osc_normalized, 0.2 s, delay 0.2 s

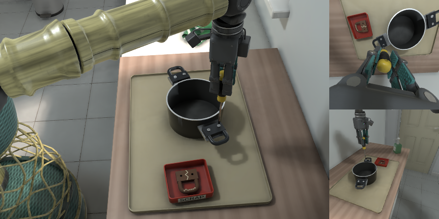R 861 -45 243, 1 0 -100, 18 98 0, 27. Camera 845 -688 836, -13 67 -73, 99 14 -5

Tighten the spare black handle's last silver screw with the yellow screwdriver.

[-0.012, 0.000, 0.000, -0.014, 0.001, 0.649, 0.69]
